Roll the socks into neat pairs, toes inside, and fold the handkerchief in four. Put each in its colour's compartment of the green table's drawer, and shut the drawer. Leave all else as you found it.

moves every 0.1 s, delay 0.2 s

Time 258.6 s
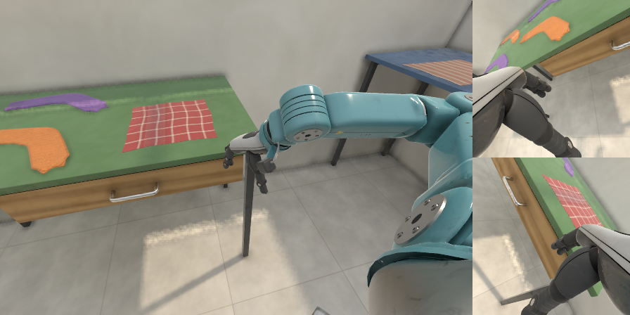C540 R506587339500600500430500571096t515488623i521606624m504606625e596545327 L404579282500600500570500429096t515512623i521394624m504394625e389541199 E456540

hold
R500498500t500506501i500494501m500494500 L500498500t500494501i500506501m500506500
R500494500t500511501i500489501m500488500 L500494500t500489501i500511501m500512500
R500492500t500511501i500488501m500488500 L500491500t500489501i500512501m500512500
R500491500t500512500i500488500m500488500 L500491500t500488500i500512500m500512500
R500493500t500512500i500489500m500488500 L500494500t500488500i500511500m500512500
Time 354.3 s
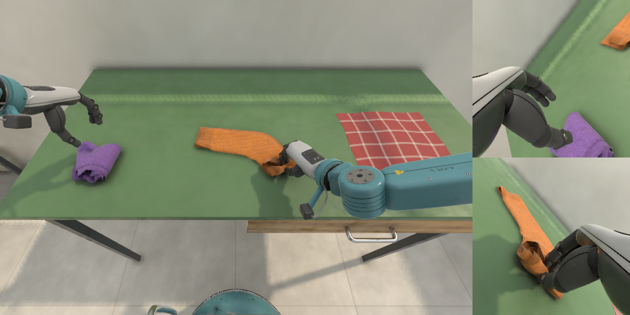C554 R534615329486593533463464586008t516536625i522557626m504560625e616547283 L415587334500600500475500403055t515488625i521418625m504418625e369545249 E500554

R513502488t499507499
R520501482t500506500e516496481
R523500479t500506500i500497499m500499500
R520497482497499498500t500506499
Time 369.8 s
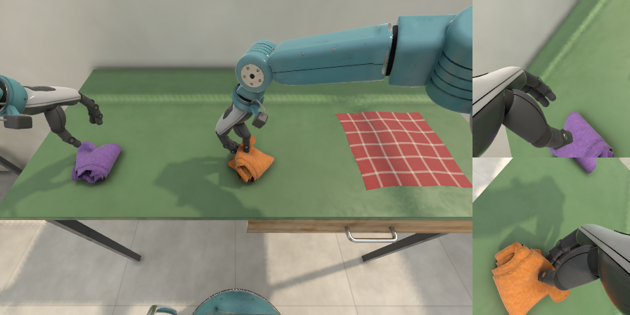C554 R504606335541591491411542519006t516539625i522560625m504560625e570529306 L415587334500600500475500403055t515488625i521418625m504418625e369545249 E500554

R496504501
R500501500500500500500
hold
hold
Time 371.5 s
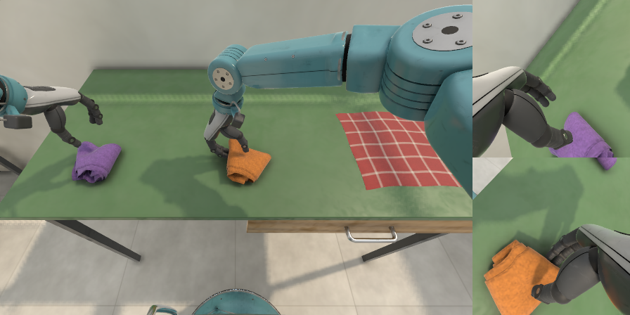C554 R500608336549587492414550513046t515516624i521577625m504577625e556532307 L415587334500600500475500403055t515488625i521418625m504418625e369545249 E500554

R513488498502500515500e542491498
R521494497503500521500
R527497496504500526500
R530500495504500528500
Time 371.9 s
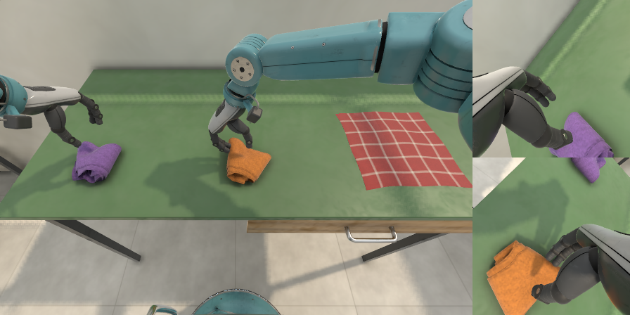C554 R502603336535593495408536514045t515517624i521577625m504577625e566529307 L415587334501600500475500403055t515488625i521418625m504418625e369545249 E500554

R530502495504500529500
R529503495504500528500
R526503496504500524500
R521502497503500519500
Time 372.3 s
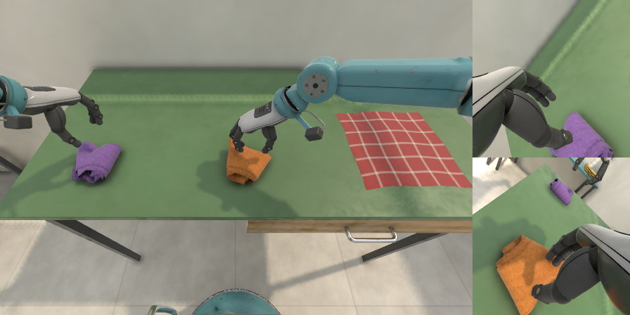C554 R513603334495600501401495515045t515517624i521577625m504577625e596537299 L415587334501600500475500403055t515488625i521418625m504418625e369545249 E500554

R512502499501500511500
hold
hold
R500500500500500500500
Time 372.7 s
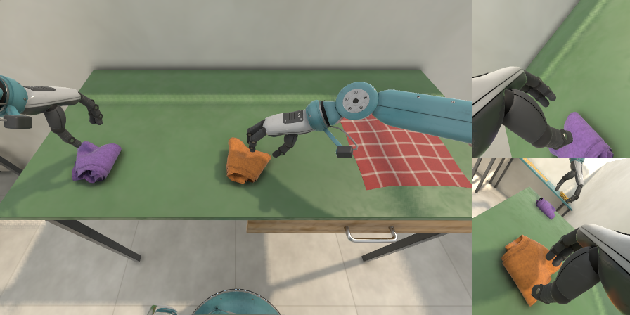C554 R519603333472596504405472515045t515517624i521577625m504577625e611549288 L415587334500600500475500403055t515488625i521418625m504418625e368545249 E500554

hold
hold
R510497501499508499500t500498500i500502500m500502500e509488495
R522493502499516499500e518479487
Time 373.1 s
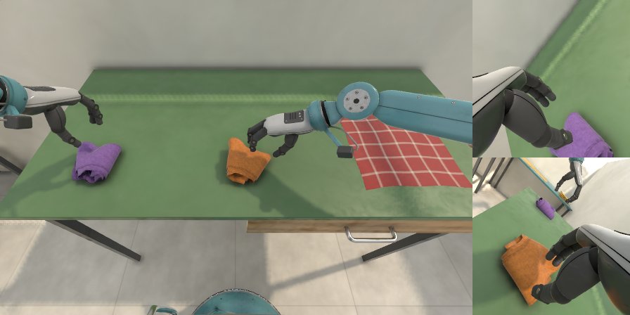C554 R519603333472596504405472515045t515517624i521577625m504577625e611549287 L415587334500600500475500403055t515488625i521418625m504418625e369545249 E500554

R532489504499523498500
R537488504498527498500
R539487504498529498500
R539487504497529498500
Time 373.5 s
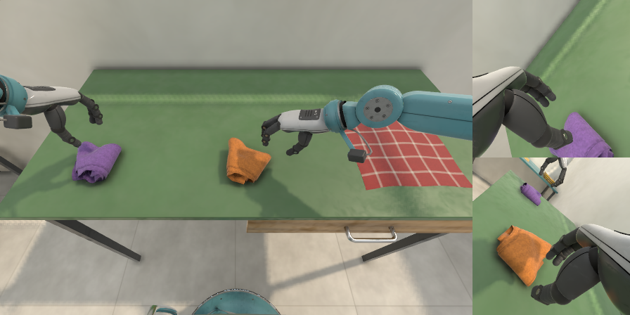C554 R529600335476597510411474538049t515515624i521579625m504578625e617542283 L415587334500600500475500403055t515488625i521418625m504418625e368545249 E500554

R540487505498530498500
R541487506498531498500
R540487506498530498500
R538487505498529498500
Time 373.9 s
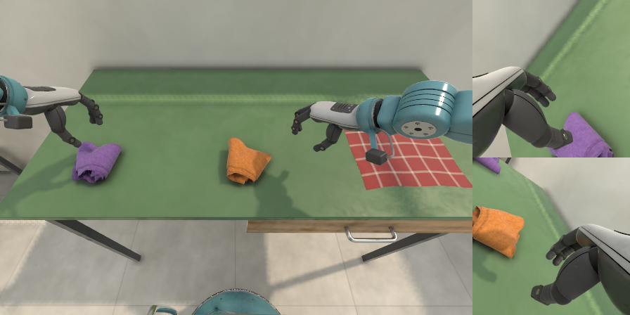C554 R547595336484598515435478573049t515515624i521579625m504579625e626536271 L415587334500600500475500403055t515488625i521418625m504418625e369545249 E500554

R533489504498525498500
R527491504499520498500
R516495503499512499500
hold
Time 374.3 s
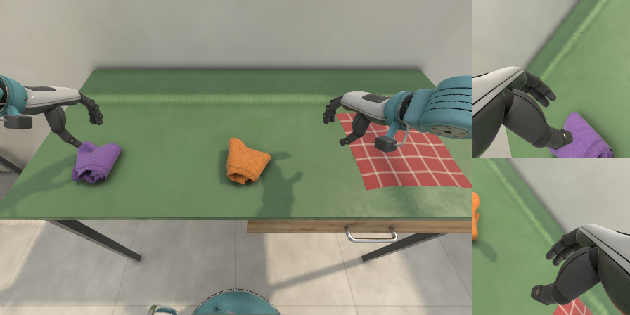C554 R562590339493598517467482593049t515515624i521579625m504579625e630537263 L415587334500600500475500403055t515488625i521418625m504418625e369545249 E500554

hold
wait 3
R499501499
hold
hold
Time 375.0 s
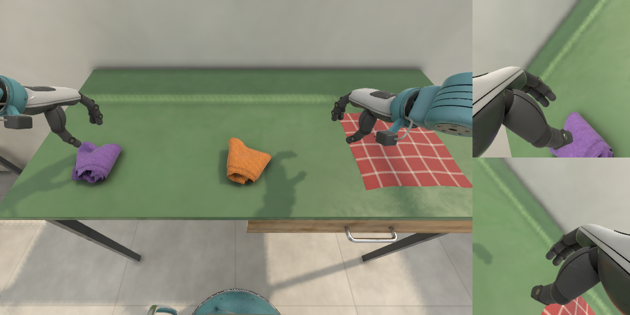C554 R565589339495598517474482595049t515515624i521579625m504579625e631536262 L415587334500600500475500403055t515488625i521418625m504418625e369545249 E500554

hold
B497499500
B489495500
B477489500
B464484500
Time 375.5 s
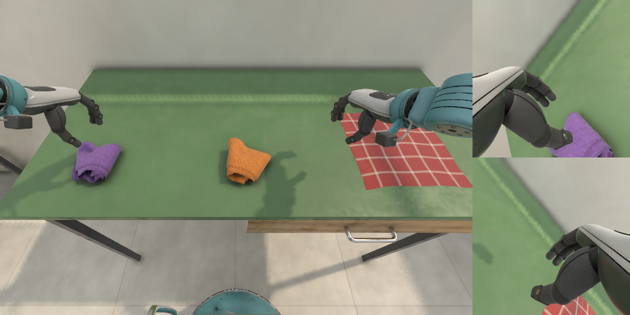C554 R565589339495598517473483595049t515515624i521579625m504579625e631536262 L415587334500600500475500403055t515488625i521418625m504418625e369545249 E500554

B454479499
B448476499
B445474500
B444474500
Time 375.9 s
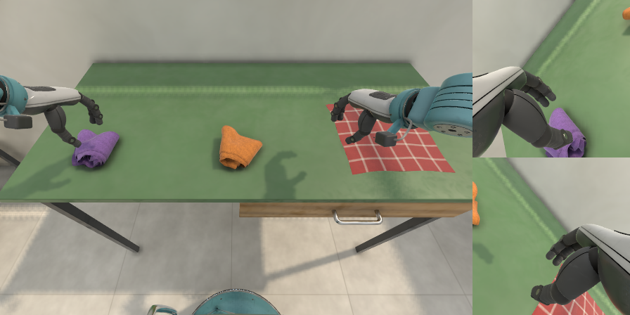C554 R565589339495598517473483595049t515515624i521579625m504579625e631536262 L415587334501600500475500403055t515488625i521418625m504418625e369545249 E500554

R500500500 B446475499
B452478499
B461482500
B471487500
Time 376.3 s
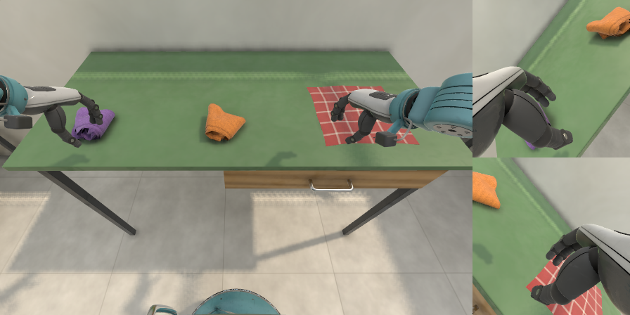C554 R565589339495598517473482595049t515515624i521579625m504579625e631537263 L415587334500600500475500403055t515488625i521418625m504418625e369545250 E500554

B482492500
hold
hold
hold
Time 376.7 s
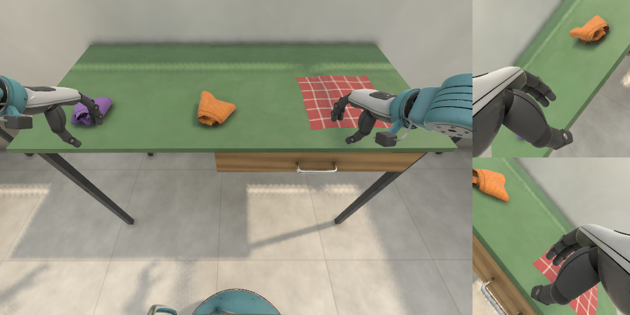C554 R565589339495598517474482595049t515515624i521579625m504579625e631537263 L415587334500600500475500403055t515488625i521418625m504418625e368545250 E500554

hold
hold
hold
hold
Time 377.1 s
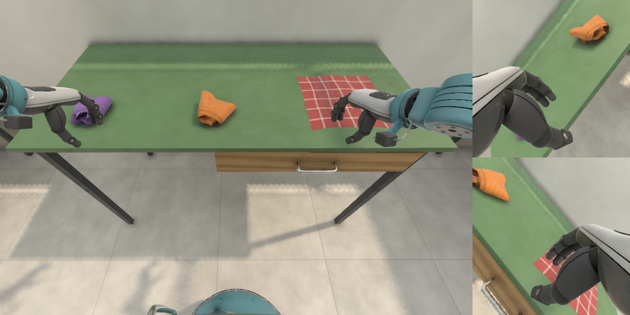C554 R565589339495598517474482595049t515515624i521579625m504579625e631536262 L415587334500600500475500403055t515488625i521418625m504418625e369545249 E500554

R501511495504502501500
R501524489508504501500
R501535483511505502500
R501540482513505503500
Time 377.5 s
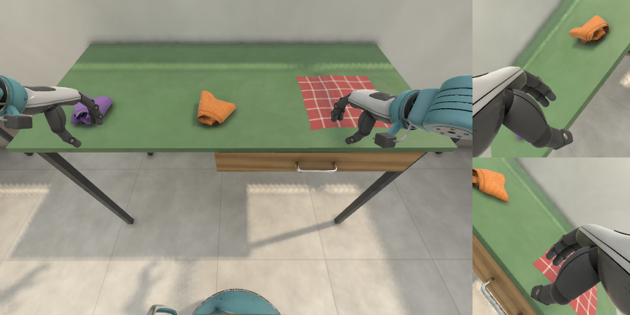C554 R565591338495598519475480595049t515515624i521579625m504579625e631537262 L415587334500600500475500403055t515488625i521418625m504418625e369545249 E500554

R501544483515505503500
R502545486515506503500
R501545493515506503500e492530505
R500544499514505502500e488531510
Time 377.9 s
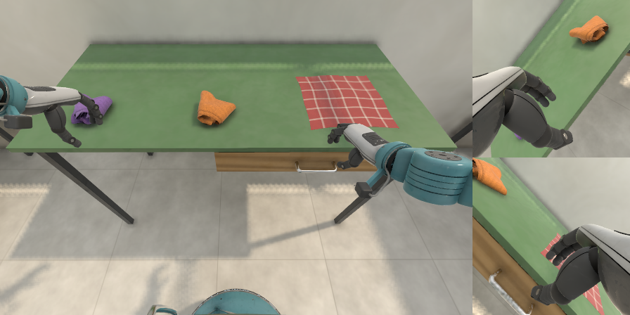C554 R566607332494593536483463591049t515515624i521579625m504579625e632547257 L415587334500600500475500403055t515488625i521418625m504418625e369545249 E500554

R500538503512503501500e486530511
R500530505510502501500
R500517504
R500506502502501500500
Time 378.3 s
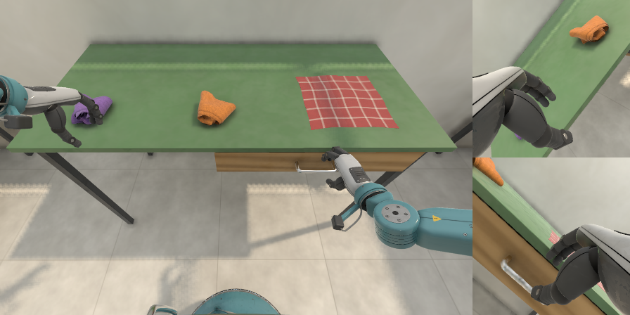C554 R566625331494584554490445583049t515515624i521579625m504579625e628559259 L415587334500600500475500403055t515488625i521418625m504418625e369545249 E500554

hold
hold
hold
hold
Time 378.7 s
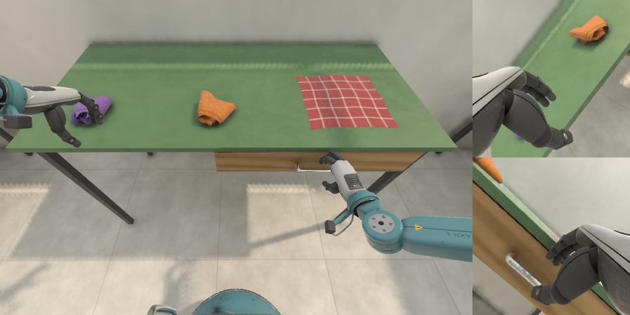C554 R566629332494581559492441580049t515515624i521579625m504579625e626563261 L415587334500600500475500403055t515488625i521418625m504418625e369545249 E500554

R501499501
hold
R501499501
hold
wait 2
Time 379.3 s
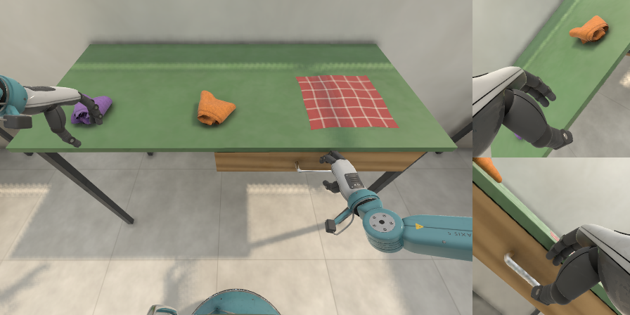C554 R566629333494581559492441580049t515515624i521579625m504579625e626563261 L415587334500600500475500403055t515488625i521418625m504418625e369545249 E500554

R500506504t500506500i500495500m500495500
R499513509
R498518512i500495500m500495500
R499519513t500504500i500495500m500495500
R499519511t500504500i500495500m500495500
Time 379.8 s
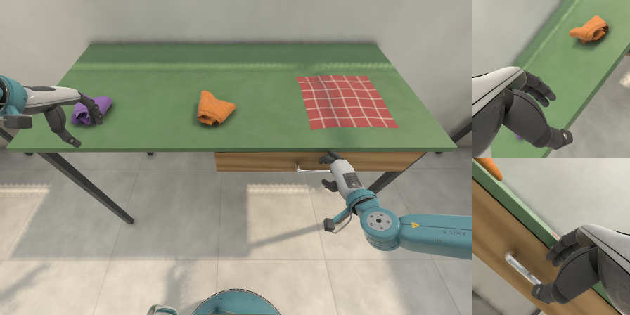C554 R566632334494581559492441580042t515519624i521575625m504575625e625565262 L415587334500600500475500403055t515488625i521418625m504418625e369545249 E500554

R499517509t500504500i500495500m500495500
R500514507t500504500i500495500m500495500
R500510505t500504500i500495500m500495500e494504506
R500506502t500505500i500495500m500495500
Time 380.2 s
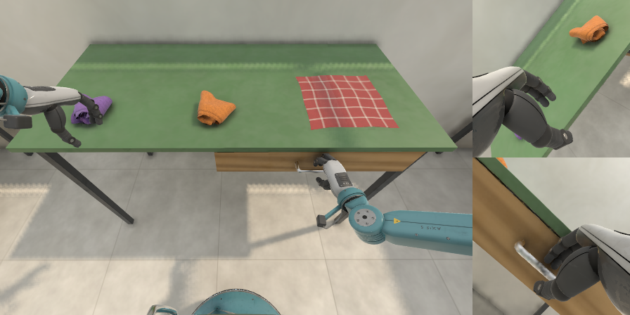C554 R566639339494581559492441580032t515523625i521570625m504569625e620570265 L415587334500600500475500403055t515488625i521418625m504418625e369545249 E500554

Rt500505500i500495500m500495500
R500500500t500505500i500495500m500495500
Rt500505500i500495500m500495500
Rt500505500i500495500m500495500
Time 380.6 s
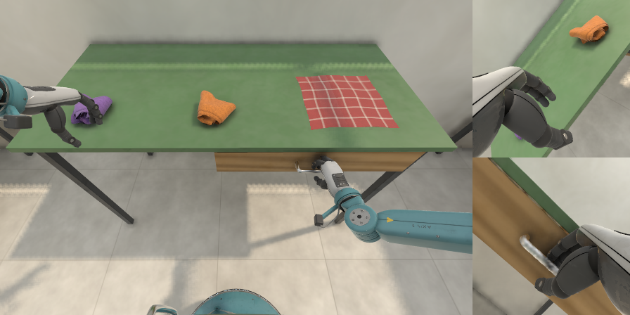C554 R566642341494581559492441580020t515528625i521564625m504563625e619571266 L415587334500600500475500403055t515488625i521418625m504418625e369545249 E500554

Rt500505500i500495500m500495500
Rt500505500i500495500m500495500
Rt499505500i500498500m500495500
Rt499505500i500500499m500495500
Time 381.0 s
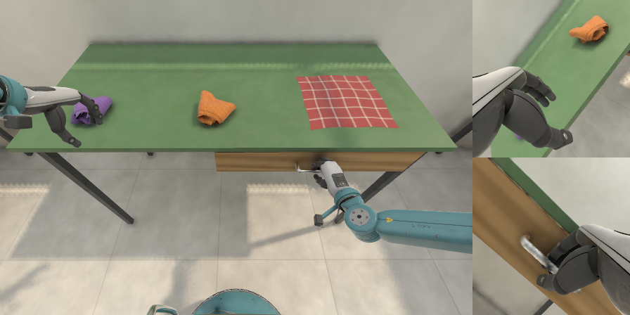C554 R566642341494581559492441580009t516534625i521558626m504557625e619571266 L415587334500600500475500403055t515488625i521418625m504418625e369545249 E500554

Rt500505500
Rt500502499i500497499m500499499
R500500499t501509496i499491498m500498498
R500500496t502520490i499484494m501494496
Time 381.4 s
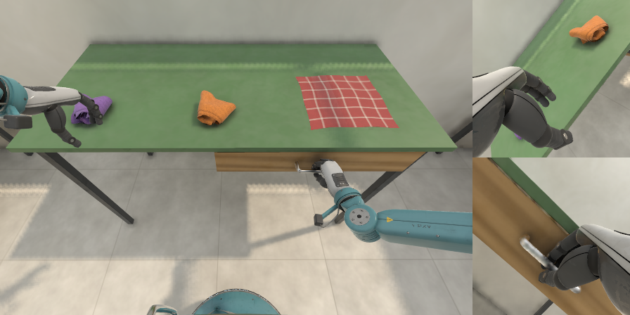C554 R566642341494581558492441581000t515540625i521557625m504551626e619571266 L415587334500600500475500403055t515488625i521418625m504418625e369545249 E500554

R500500492t504530483i498476489m501490494
R500500483t504530483i498475487m501489494
R500499475t504528484
R500499467
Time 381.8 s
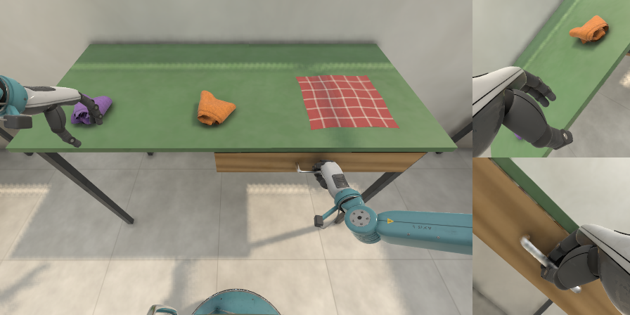C554 R566642339494581558492441581000t516546622i521555625m505550624e619571266 L415587334500600500475500403055t515488625i521418625m504418625e369545249 E500554

R499499461e508497486
R499498456e508497485
R499498454e508499483
R499499454e508500482
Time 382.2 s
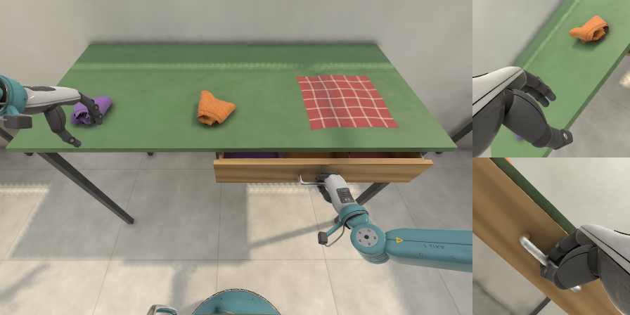C554 R566643328495581559492441581000t517546622i522554625m508549624e622571261 L415587334500600500475500403055t515488625i521418625m504418625e369545249 E500554

R500499454e507500483
R500498453e505500483
R499498453e504501483
R499498454e503502484
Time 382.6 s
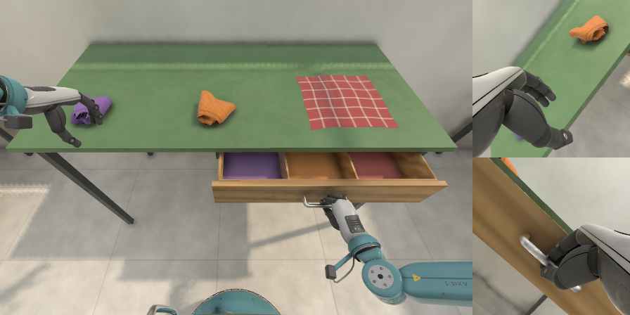C554 R566643309495581559492441581000t517546622i522554625m508549624e625570254 L415587334500600500475500403055t515488625i521418625m504418625e369545249 E500554

R500498456e503503486
R500498462
R500498469
R499498481
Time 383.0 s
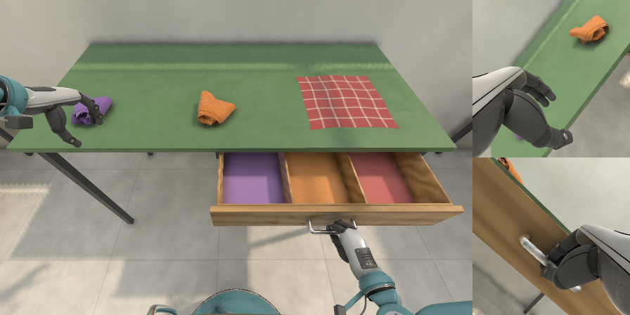C554 R566643291495581558492441581000t517546622i522554625m508549624e626572248 L415587334500600500475500403055t515488625i521418625m504418625e369545249 E500554

R499498491
hold
hold
R500497498t501521489i498482492m498493496 L500499499t500502500i500497500m500497500
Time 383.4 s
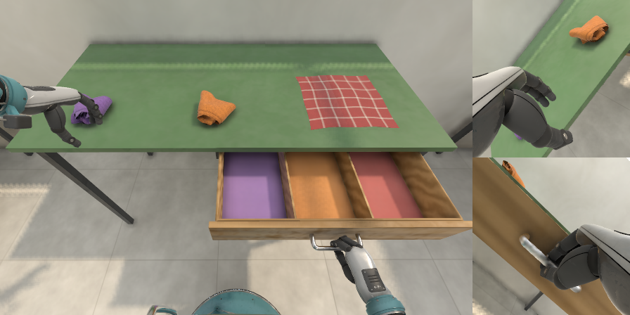C554 R566643283495581559492441581000t517546622i522554625m508549624e626572245 L415587334500600500475500403055t515488625i521418625m504418625e368545249 E500554

R500496498t500508497i499494498m499498499 L500498500t500505500i500494500m500494500
Rt500499500i501500500m500501500
R500497499i503501500m501502500 L500501499
Rt500499499i501501499
R499497499t500499499i500502499m501502499
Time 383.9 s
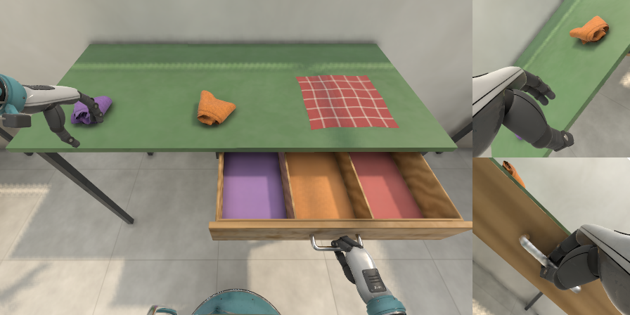C554 R566642283495581558492441581000t517544623i521555625m507550624e626572245 L415587334500600500475500403063t515492625i521414625m504414625e369545249 E500554

R499494499t499493500i500506500m501508500 L500500501
R500491498t498484501i500513500m500515500 L502500503
R500485496t498477501i500518500m497522500 L505501505500499500500
R500479494t498471500i500518500m497521500 L507501507
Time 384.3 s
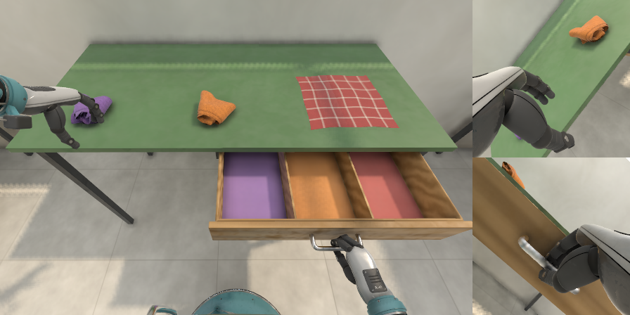C554 R566641283494581558492441581002t517540623i522558625m508554624e627572245 L415587334500600500475500403065t515493625i521413625m504413625e369545249 E500554

R501473494502499501500t499479501i499517501m497519501 L509502509500498500500
R502468496504498501500t500486501i499513501m499515501 L512502511500498500500
R503464502508497501500t500495500m498510500 L515503514500497500500
R504462510512495501500m499504500 L518503518500497500500
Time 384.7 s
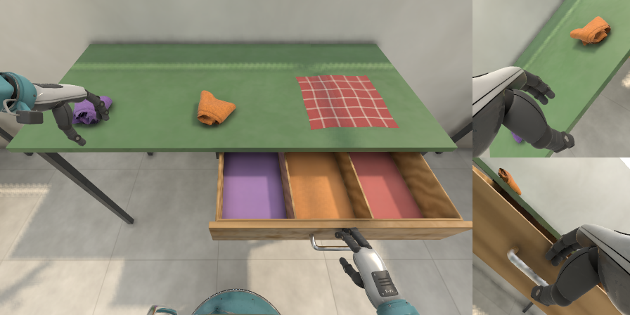C554 R566633281494580559492440580053t515511624i522580625m506578624e630567242 L417588337500600500477500403065t515493625i521413625m504413625e370547253 E500554

R504465522510495501500 L520504519500497500500
R503470534505496501500 L519504519500496500500
R502478545499498500500 L518503518500496500500
R501485552494499499500 L517503517501497500500
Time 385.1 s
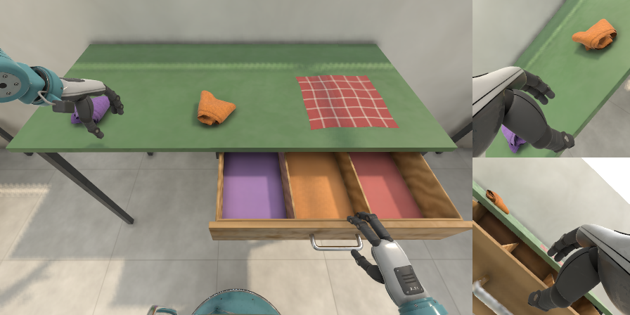C554 R567617286489572568488431571066t515506624i521587626m504588625e634556239 L425589343501600500481500402065t515493625i521413625m504413625e375553263 E500554

R500488555491500499500 L517503516501497501500
R500487555489500498500 L517503516500497501500
R499486555486502498500e498493521 L518503518500497500500
R497485555484503498500 L518504518500497500500
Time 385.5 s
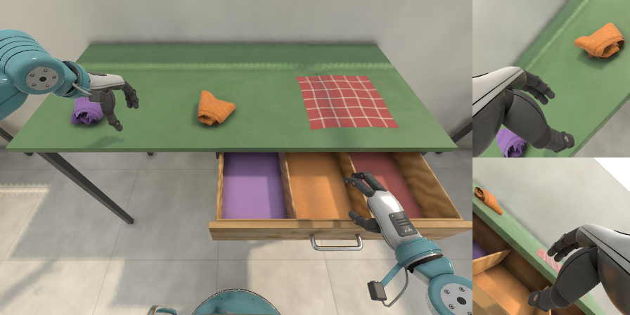C554 R568610306488577563486436575066t515506624i521587626m504587625e636549240 L432590351500600500486500401065t515493625i521413625m504413625e382557272 E500554

R495485553482504498500 L518503518500497500500
R494486549481504497500 L518503517500497500500
R487486546482504498500 L517503517501497500500
R478488544483504498500 L515503516501497500500
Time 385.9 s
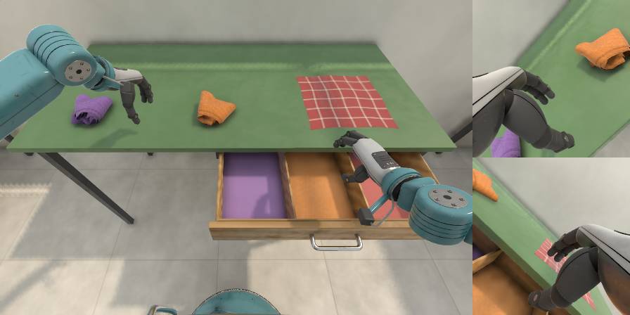C554 R567605329493589545487454588066t515506624i521587626m504587625e634548252 L440592359500600500491500400065t515493625i521413625m504413625e390559281 E500554

R468491539486504499500e469496557 L514503514
R461493535490503499500e464496554 L512502512500498500500
R457495533493502499500e459498549 L511502510500498500500
R455495532493502500500e456498544 L510501510500498500500
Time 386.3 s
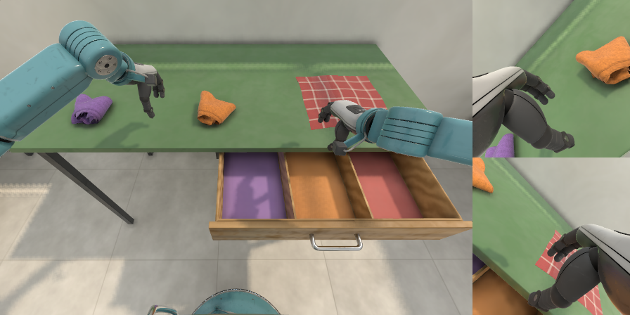C554 R558600347498597523492477597066t515506624i521587626m504587625e624546273 L446593365500600500494500400065t515493625i521413625m504413625e397560287 E500554

R454495532493503500500e452497540 L511502510500498500500
R454495532494503500500e449497536 L511502511501498500500
R455495532494502500500e447496531 L511502511501498500500
R456495531494502500500 L510502510500498500500
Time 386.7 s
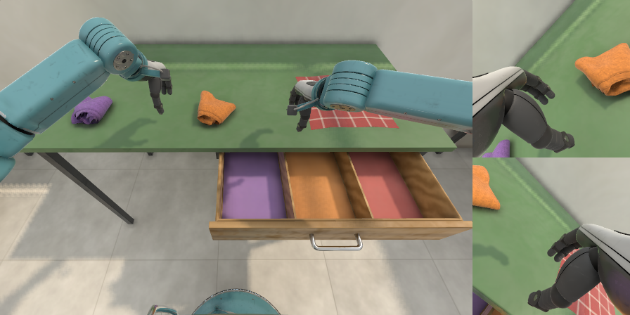C554 R540598360499599511495488599066t515506624i521587626m504587625e605545293 L451594370500600499498499400065t515493625i521413625m504413625e403561291 E500554

R460495528495502500500 L510501509
R467497524496502499500 L508501507500499500500
R480498516498501500500 L505501505
R492499507
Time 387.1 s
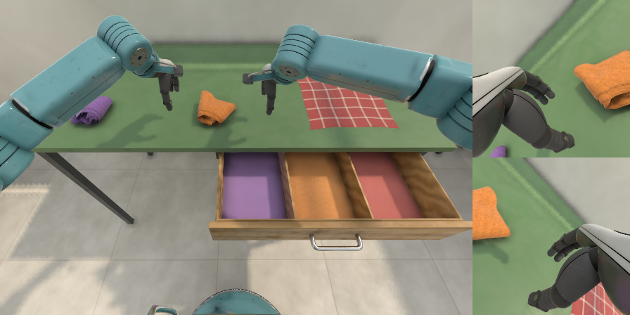C554 R521595372499600502498498600066t515506624i521587626m504587625e582544304 L455595374500600500500500400065t515493625i521413625m504413625e409560294 E500554

hold
hold
hold
hold
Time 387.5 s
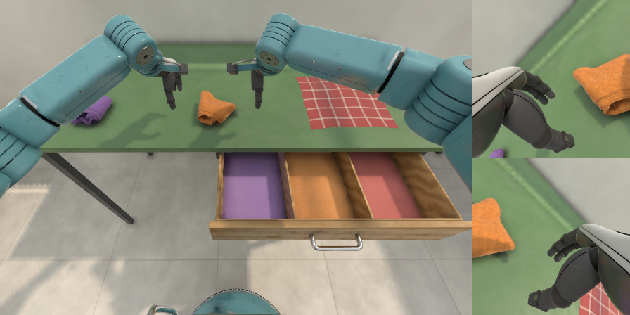C554 R516595376500600500499500600066t515506624i521587626m504587625e574543306 L457595375500600500501500400065t515493625i521413625m504413625e411560295 E500554

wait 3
B501499500
B502494500
B503486500
R502501500 B505477500
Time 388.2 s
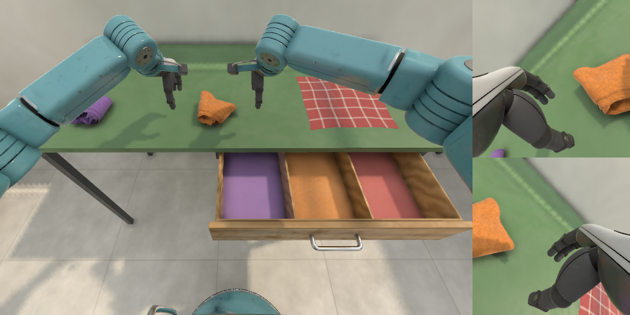C554 R516595376500600500499500600066t515506624i521587626m504587625e574544306 L456595375500600500501500400065t515493625i521413625m504413625e411560295 E500554

B508469501
B510461501
B511453501
B512447500
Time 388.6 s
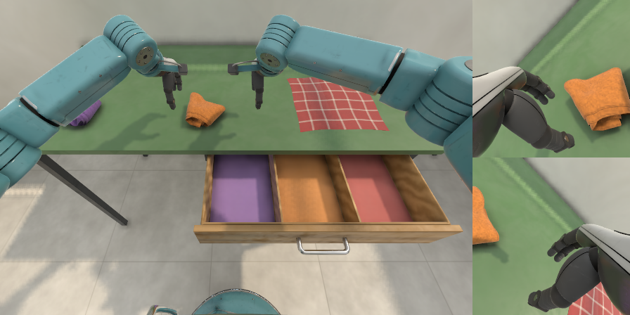C554 R516595376500600500499500600066t515506624i521587626m504587625e572544305 L456595375500600500501500400065t515493625i521413625m504413625e409560295 E500554

B513442501
B515438501
B516435501
B516434501
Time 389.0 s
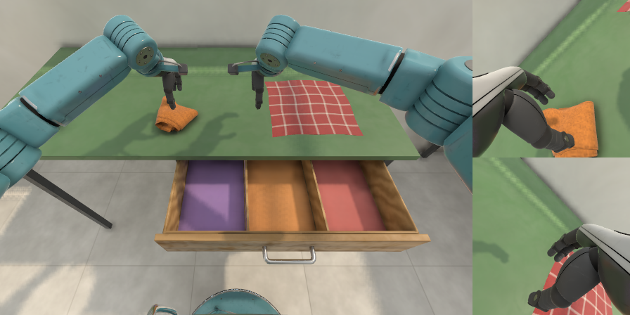C554 R516595376500600500499500600066t515506624i521587626m504587625e571544305 L456595375500600500501500400065t515493625i521413625m504413625e407560294 E500554

B515433501
B515433501
B515435501
B515438501
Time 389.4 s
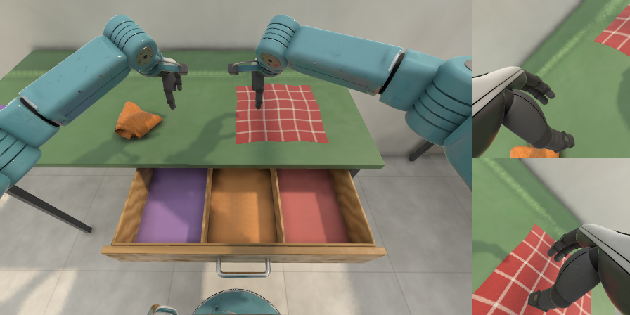C554 R516595376500600500499500600066t515506624i521587626m504587625e570544305 L456595375500600500501500400065t515493625i521413625m504413625e407560294 E500554

B514441501
B513446501
B512452500
B510459500
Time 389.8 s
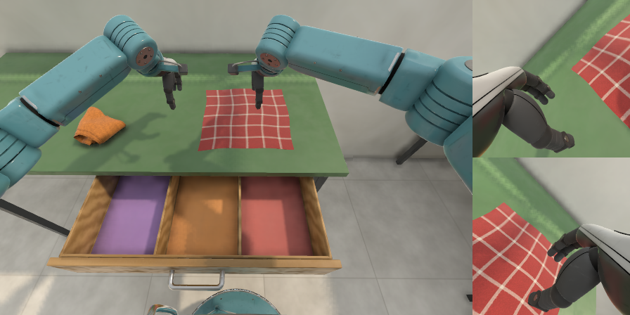C554 R516595376499600500499500600066t515506624i521587626m504587625e571544305 L456595375500600500501500400065t515493625i521413625m504413625e408560294 E500554

B508467501
B506475501
B504484500
B501492500
